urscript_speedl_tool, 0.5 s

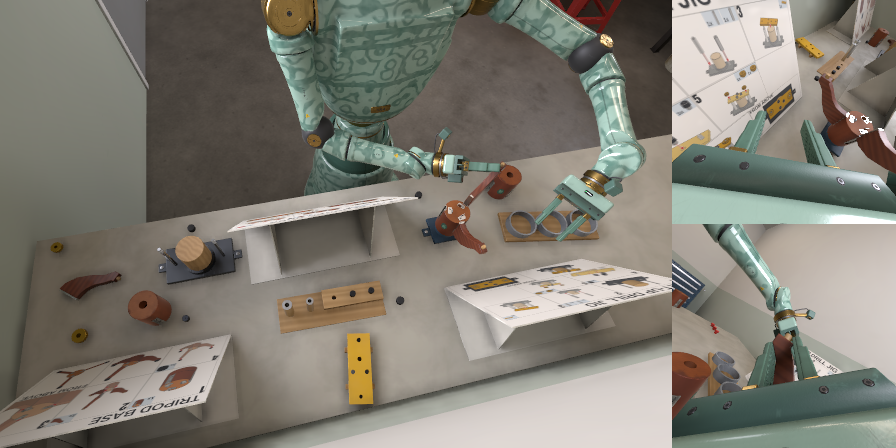R 439 765 522, 87 -39 -31, -50 -75 -44, 25. L 546 772 357, -59 58 -57, -69 0 72, 50. Base. Camera 966, 4 91 42, 100 -4 0

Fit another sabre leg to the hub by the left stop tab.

speedl(in_tool([-0.013, -0.018, -0.010, 0.00, 0.00, 0.00]), a=5) # right
rq_move(220) # right
speedl(in_tool([0.000, 0.000, 0.000, 0.00, 0.00, 0.00]), a=5) # left
rq_move(140) # left
set_base([0.000, 0.000, 0.000])
